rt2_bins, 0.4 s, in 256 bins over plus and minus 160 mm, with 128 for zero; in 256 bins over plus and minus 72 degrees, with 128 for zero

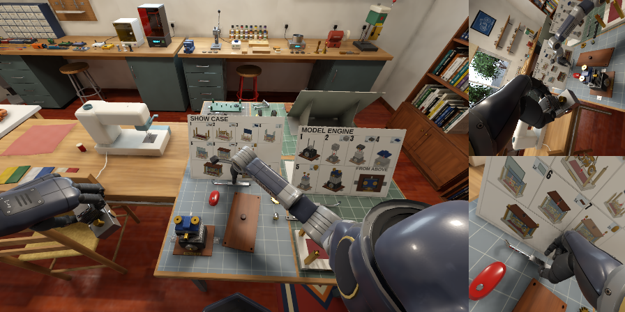R 569 -194 55, -9 15 -98, 92 -36 -14, 15, tips 15 25 124, 15 68 125, 6 43 75, -10 40 66, -21 39 60. L 381 200 366, 37 -1 -93, -39 91 -16, 30, tips 15 -23 124, 23 -69 125, 6 -69 125, -10 -43 56, -22 -42 51. Base. Head -20 47. Camera 109 -27 721, 64 -24 -73, -34 -94 0

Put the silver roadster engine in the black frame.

0 127 127 119 128 128 128 215 128 128 128 128 128 128 128 128 128 128 128 128 128 128 128 128 128 128 128 128 128 214 128 128 128 128 128 128 128 128 128 128 128 128 128 128 128 128 128 128 128 128
